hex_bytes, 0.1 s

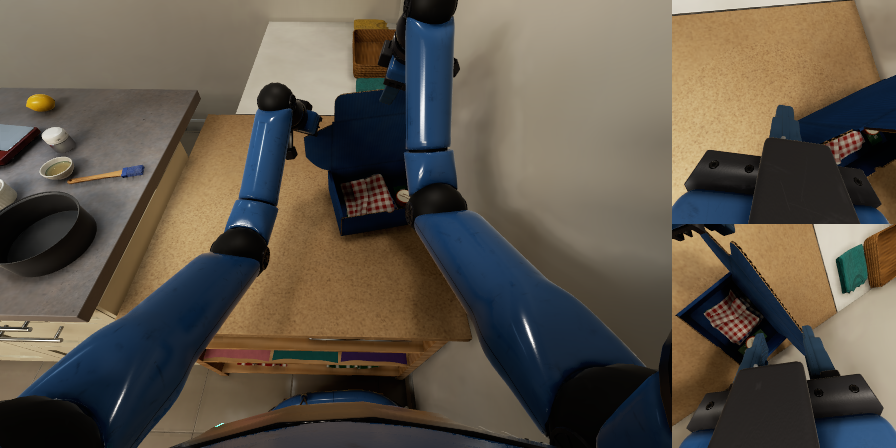R 123 369 646, -10 87 49, 26 -45 85, 47. L -65 521 691, 25 76 60, 92 0 -39, 0. Base. Head -3 54. Camera 752, 0 81 58, 100 0 0

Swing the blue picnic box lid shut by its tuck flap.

82A8387F485C7E575679B800800800800800800FFF800800800800800
